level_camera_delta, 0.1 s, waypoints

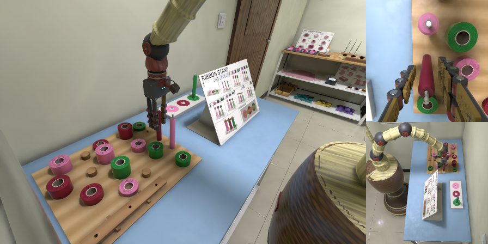R -76 386 573, 0 100 0, -59 0 -81, 39. Base. Camera 1262, 3 55 83, 100 -5 0

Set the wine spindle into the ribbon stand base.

R500502500500498501472 B500501500
